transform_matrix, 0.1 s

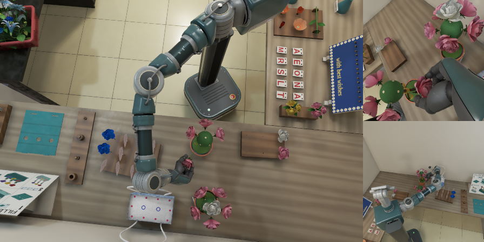R 432 -497 290, -46 67 -59, 86 17 -48, 14, tips 15 25 124, 15 64 125, 6 44 67, -10 41 60, -21 40 54. Base. Camera 467 -546 1238, -20 11 -97, 49 87 0
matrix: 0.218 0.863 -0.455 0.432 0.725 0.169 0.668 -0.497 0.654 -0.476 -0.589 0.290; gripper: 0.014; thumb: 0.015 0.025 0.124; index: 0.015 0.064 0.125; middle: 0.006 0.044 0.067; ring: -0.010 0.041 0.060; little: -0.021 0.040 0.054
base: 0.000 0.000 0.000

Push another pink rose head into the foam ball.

matrix: 0.247 0.863 -0.441 0.430 0.706 0.152 0.691 -0.494 0.664 -0.482 -0.572 0.278; gripper: 0.001; thumb: 0.016 0.029 0.123; index: 0.015 0.060 0.124; middle: 0.006 0.044 0.068
